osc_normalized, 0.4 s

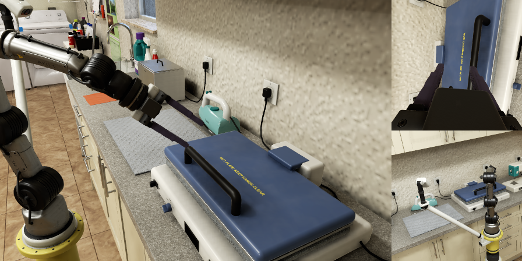R 343 -204 1196, 74 -26 -62, -64 0 -77, 50. Camera 59 -778 1509, 41 80 -43, 89 -46 0

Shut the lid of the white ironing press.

done
